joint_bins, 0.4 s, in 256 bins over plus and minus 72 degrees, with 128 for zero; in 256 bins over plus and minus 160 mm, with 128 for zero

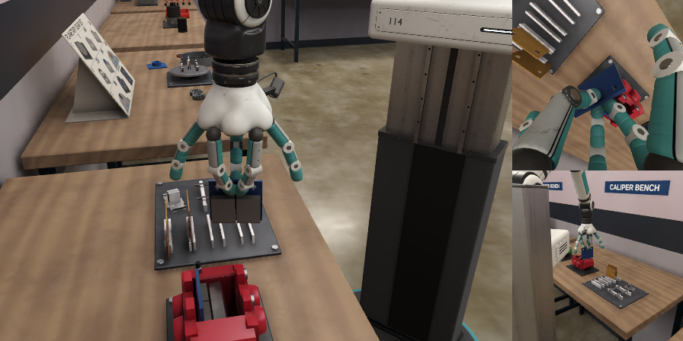R joints 8 43 97 -2 38 -44, 622 -80 182, 2 -2 -100, 78 62 0, 2, tips 0 -7 146, 89 -29 145, 6 8 147, -6 7 147, -89 -29 145. Torso joints 913. Base. Camera 1065 306 499, -70 -55 -45, -61 79 -1

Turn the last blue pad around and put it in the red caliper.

122 135 115 127 134 191 17 128 128 128 128 128 128 128 128 128 128 128 128 128 128 128 128 128 128 128
